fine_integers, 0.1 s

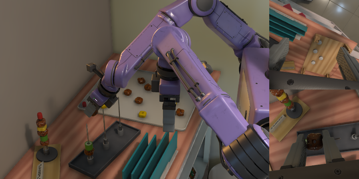R 608 -85 221, 49 -25 -84, -44 -90 1, 34. L 342 165 402, 0 0 -100, 0 100 0, 94. Base. Camera 313 1070 1089, 11 -82 -56, -99 -11 -3
60791,-8465,22104,28154,-6464,8300,3357,34188,16498,40223,-17,31411,7,9400,0,0,0

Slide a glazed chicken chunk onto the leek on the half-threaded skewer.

62467,-5265,21749,28641,-5469,8398,3008,34187,16468,40229,-23,31418,-1,9400,-4,0,0
